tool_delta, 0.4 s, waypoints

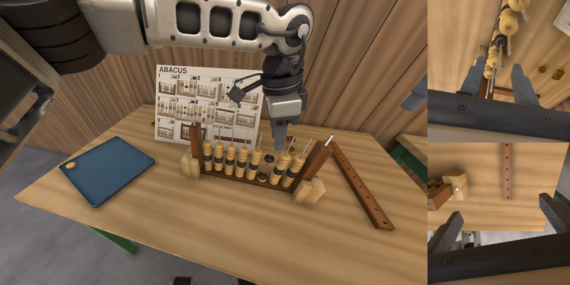R 416 114 238, 0 100 0, 100 0 -2, 110. L 154 218 264, 24 97 -4, 17 0 99, 38. Base. Head 1 41. Camera 401, 0 66 76, 100 0 0

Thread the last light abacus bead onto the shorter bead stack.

R500500500 L496500478500500500498 B500500500
